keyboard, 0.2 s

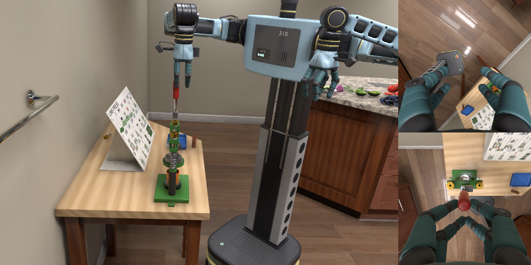R -42 260 1048, 0 100 1, -5 -1 100, 15, tips 18 -16 130, 19 15 131, -19 6 130, -19 -4 131. L 382 238 932, 1 100 0, -80 1 -60, 54, tips 18 35 131, 19 -35 131, -19 -36 131, -19 35 131. Base. Camera 1455, 2 39 92, 100 -6 0

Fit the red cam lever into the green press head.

R> f2 x15
